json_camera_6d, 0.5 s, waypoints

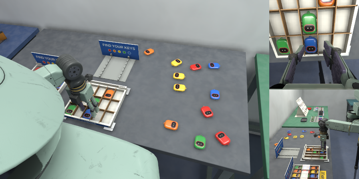R -196 84 859, 9 65 75, 93 22 -30, 52. Base. Camera 736, -9 -65 -75
{"arm": {"position": [-0.196, 0.084, 0.859], "rotation": [0.359, -0.726, 0.586, 0.929, 0.218, -0.299], "gripper": 0.052}, "base": [0.000, 0.000, 0.000]}

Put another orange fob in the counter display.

{"arm": {"position": [-0.067, 0.094, 0.830], "rotation": [0.821, -0.475, 0.316, 0.563, 0.589, -0.580], "gripper": 0.052}, "base": [0.000, 0.000, 0.000]}
